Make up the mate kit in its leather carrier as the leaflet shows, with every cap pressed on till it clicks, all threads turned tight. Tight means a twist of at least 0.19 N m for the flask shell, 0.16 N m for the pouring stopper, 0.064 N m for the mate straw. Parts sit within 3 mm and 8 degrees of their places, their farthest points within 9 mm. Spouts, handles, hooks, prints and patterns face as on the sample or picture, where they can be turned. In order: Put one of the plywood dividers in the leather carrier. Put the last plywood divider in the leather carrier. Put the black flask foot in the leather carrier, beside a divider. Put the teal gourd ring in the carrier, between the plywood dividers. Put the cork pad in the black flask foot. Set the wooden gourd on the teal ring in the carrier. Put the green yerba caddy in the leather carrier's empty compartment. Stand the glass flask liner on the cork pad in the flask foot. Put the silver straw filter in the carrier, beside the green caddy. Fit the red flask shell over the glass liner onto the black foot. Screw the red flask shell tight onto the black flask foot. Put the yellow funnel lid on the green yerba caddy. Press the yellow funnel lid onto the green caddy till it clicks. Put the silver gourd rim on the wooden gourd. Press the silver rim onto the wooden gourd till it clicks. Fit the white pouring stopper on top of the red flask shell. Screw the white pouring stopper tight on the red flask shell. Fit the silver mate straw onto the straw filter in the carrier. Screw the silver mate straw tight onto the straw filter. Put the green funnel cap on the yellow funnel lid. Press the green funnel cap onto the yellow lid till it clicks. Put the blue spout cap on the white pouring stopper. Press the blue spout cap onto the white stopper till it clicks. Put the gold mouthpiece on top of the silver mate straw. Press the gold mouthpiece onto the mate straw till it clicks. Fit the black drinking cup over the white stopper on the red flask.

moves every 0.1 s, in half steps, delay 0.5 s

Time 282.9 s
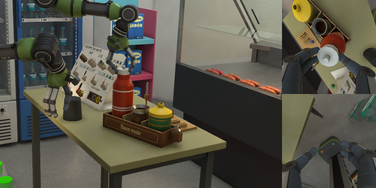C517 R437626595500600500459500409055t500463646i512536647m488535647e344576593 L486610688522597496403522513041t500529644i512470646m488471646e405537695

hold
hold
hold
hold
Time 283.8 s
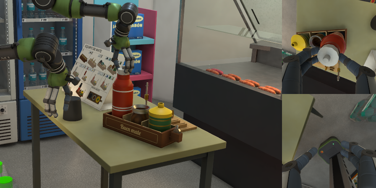C517 R437626595500600500459500409055t500463646i512536647m488535647e344576593 L486610688514598483436522573041t500529644i512470646m488471646e404539694

hold
hold
hold
hold
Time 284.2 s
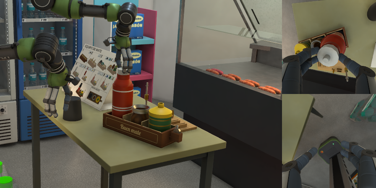C517 R437626595500600500459500409055t500463646i512536647m488535647e344576593 L486610688509597479459522588041t500529644i512470646m488471646e403540694

hold
L498498499
hold
Lt500472490i500524492m500524492
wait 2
Lt500485496i500513497m500512497
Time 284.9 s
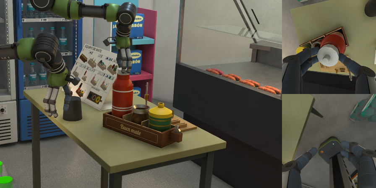C517 R437626595500600500459500409055t500463646i512536647m488535647e344576593 L486610688508598479464522590041t500529644i512470646m488471646e402541693

Lt500499500i500500501m500500501
Lt500501500i500499500m500499500
Lt500502500i500497500m500497500
Lt500503500i500496500m500497500
Lt500507500i500492500m500491500
Lt500510501i500493500
hold
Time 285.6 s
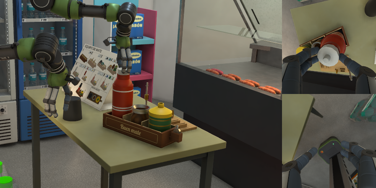C517 R437626595500600500459500409055t500463646i512536647m488535647e344576593 L486610688508598479464522591043t500530645i512470647m488471647e402540693

Lt500503501
hold
L496490503t500499500i500499500
L497476501
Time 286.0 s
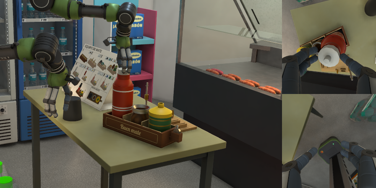C517 R437626595500600500459500409055t500463646i512536647m488535647e344576593 L486610688508597479465522591056t500536645i512464647m488464647e402541693

L497462501
L496450500
L496450500
L496456500
L497470501
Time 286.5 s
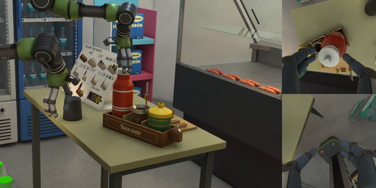C517 R437626595500600500459500409055t500463646i512536647m488535647e344576593 L486610688508597479465523591064t500542646i512461647m488460647e402541693

hold
hold
hold
hold
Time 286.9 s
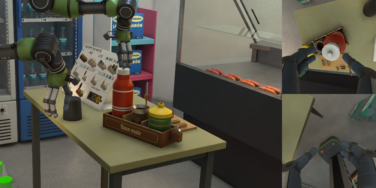C517 R437626595500600500459500409055t500463646i512536647m488535647e344576593 L486604688508597479465523591064t500541646i512460647m488460647e401542693

hold
R514498498t500505500i500496500m500495500 L492490507500506500500
R532496494t500512500i500488500m500488500 L487484518503514499500
R559496489t500512500i500488500m500488500 L467488539504524500500
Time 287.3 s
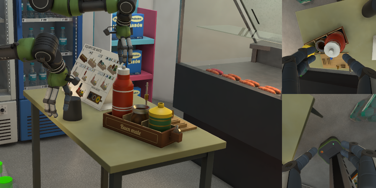C517 R437626595500600500459500409055t500463646i512536647m488535647e344576593 L486599688508597479465522591064t500541646i512460647m488460647e402542693

R570496485t500503499i500498499m500498499 L448496559507532499500
R566498488t500508498i500494499m500494499 L424504572509538500500
R546500492t500503500i500498500m500498500 L406502576511540501500
R524500496t500509498i500493499m500493499 L392494574513540502500
Rt500499500i500498500m500499500 L384484567515538501500
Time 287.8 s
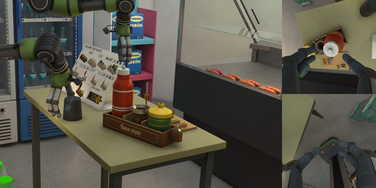C517 R441626594500600500459500409041t500470646i512529647m488528647e347576592 L485597689507598479470522593064t500541646i512460647m488460647e401543694

L383474560515536501500
Rt500497501i500501501 L384468554515534501500
L386460550513532500500
L387458547513530500500
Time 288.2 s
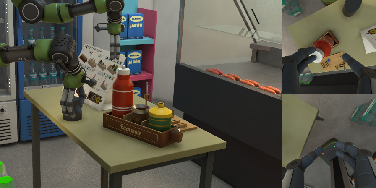C517 R451626592500600500459500409029t500477645i512524646m488523646e358575590 L473598701503599483490517598064t500541646i512460647m488460647e390554698

L396462542512528499500
L411472536509526500500
L436488526507520499500
L458502517506514501500
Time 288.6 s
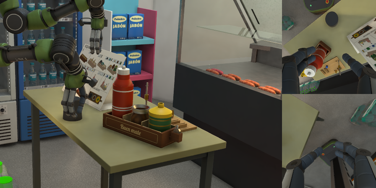C517 R452626592500600500459500409028t500477645i512523646m488522646e359575590 L453594712500600491512509599064t500541646i512460647m488460647e372566701

L480508508
L492506503502504501500
L497502501
hold
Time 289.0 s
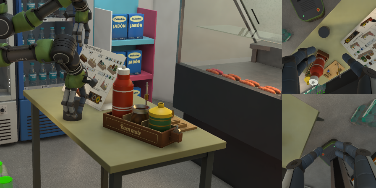C517 R452626592500600500459500409028t500477645i512523647m488522646e359575590 L436588719500600497528502596064t500541646i512460647m488460647e356572702

hold
hold
hold
hold
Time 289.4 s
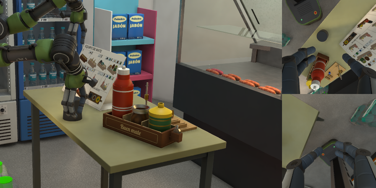C517 R452626592500600500459500409028t500477645i512523647m488522646e359575590 L433589720500600500533500595064t500541646i512460647m488460647e351574702

B504503500
B511510500
B519517500
B527524500
B534530500
B541536499
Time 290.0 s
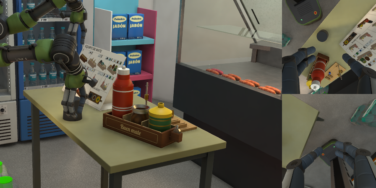C517 R452626592500600500459500409028t500477645i512523647m488522646e359575590 L433589720500600500533500594064t500541646i512460647m488460647e351574702

B545540499
B549543500
B551545500
B553546500
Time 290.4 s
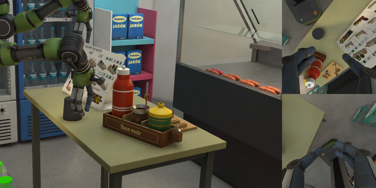C517 R459626600501600500459501409028t500477645i512523647m488522646e366575597 L440588729500600500533500595064t500541646i512460647m488460647e357574709

B553546499
B551545500
B548542500
B545539500
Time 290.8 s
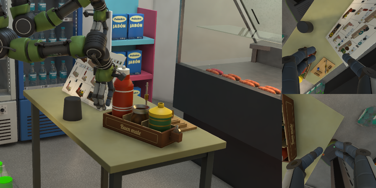C517 R476626620500600500459500409028t500477645i512523647m488522646e381575616 L457589749500600500533500594064t500541646i512460647m488460647e373574728

B540535499
B534530500
B526523500
B519517500
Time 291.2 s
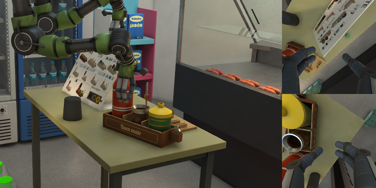C517 R495626643500600500459500409028t500477645i512523647m488522646e400575638 L476589771500600500533501594064t500541646i512460647m488460647e392574750

B511510500
hold
hold
hold
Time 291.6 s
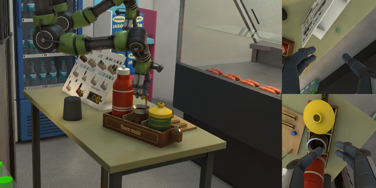C517 R509626659500600500459500409028t500477645i512523647m488522646e414575655 L490589788500600499533501594064t500541646i512460647m488460647e406574767

hold
hold
hold
hold
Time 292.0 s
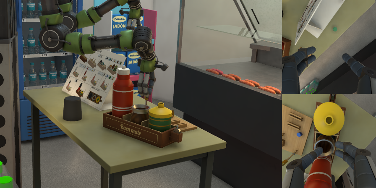C517 R512626663500600500459500409028t500477645i512523647m488522646e419575661 L493589792500600499533501594064t500541646i512460647m488460647e411574773

hold
hold
hold
hold
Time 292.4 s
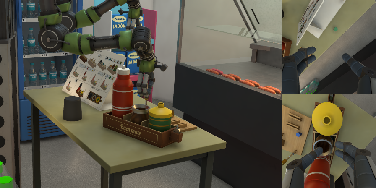C517 R512626662500600500459500409028t500477645i512523647m488522646e419575661 L493589791500600500533500594064t500541646i512460647m488460647e411574773

hold
R499488511
R498476526497500501500
R499474557496498503500
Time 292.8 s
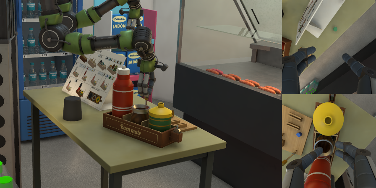C517 R512626662500600500459500409028t500477645i512523647m488522646e419575661 L493589791500600500533500594064t500541646i512460647m488460647e411574773

R499480584495498502500
R500490609495498502500
R499496620495498502500
R500500627495498502500
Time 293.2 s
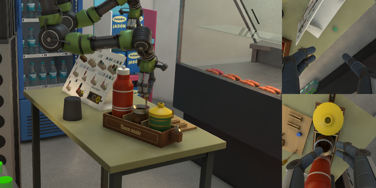C517 R512625663500600500459500409028t500477645i512523647m488522646e419575661 L493589791500600500533500594064t500541646i512460647m488460647e411574773

R500500627495496502500
R500498627
R498496626496498503500
R498494626496498503500
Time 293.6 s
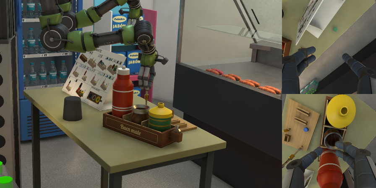C517 R512623677499600497460496408028t500477645i512523647m488522646e419575663 L493589791500600500533500594064t500541646i512460647m488460647e411574773

R497496623495498502500
R499500611496498500500
R499508593497498501500
R498516564497498501500
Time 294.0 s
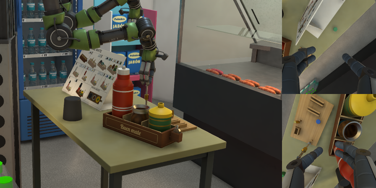C517 R513623699498600493462493408028t500477645i512523647m488522646e422575667 L493589791500600500533500594064t500541646i512460647m488460647e411574773

R498520537
R499516515
R498508504
hold
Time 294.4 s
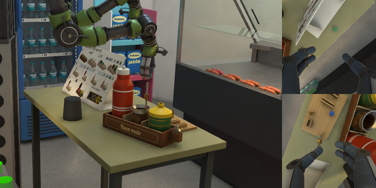C517 R512623719496599490463489408028t500477645i512523647m488522646e428573673 L493589791500600500533500594064t500541646i512460647m488460647e411574773

hold
R498514499
R498530499499498502500
R496546498
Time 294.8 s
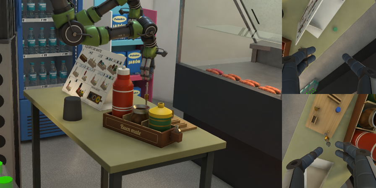C517 R513626726496599488464488408028t500477645i512523647m488522646e431572677 L493589791500600500533500594064t500541646i512460647m488460647e411574773

R498552499
R496556498
R498556499
R496558498
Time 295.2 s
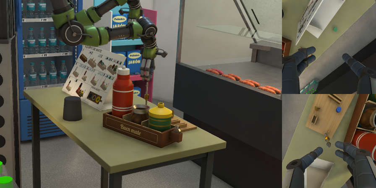C517 R513627726496599489464488408028t500477645i512523647m488522646e431572677 L493589791500600500533500594064t500541646i512460647m488460647e411574773

R498556499
R498548499
R498538499
R498522499
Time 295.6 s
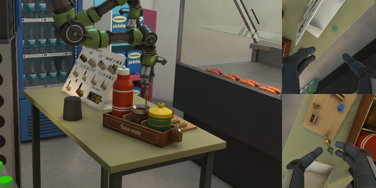C517 R512636726495599488465487407028t500477645i512523647m488522646e432571677 L493589791500600500533500594064t500541646i512460647m488460647e411574773

hold
R498502499
hold
hold
